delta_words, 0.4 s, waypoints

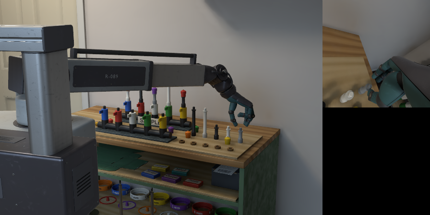R 312 453 1647, 0 100 0, 98 0 18, 27, tips 15 27 122, 23 69 123, 7 69 123, -8 31 78, -18 32 70. Base. Camera 1384, 0 23 97, 100 1 0

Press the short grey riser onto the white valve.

R down 2 tipaway 0 close 2t500501501i500497500m500498500r500500500l500500501 B500500500
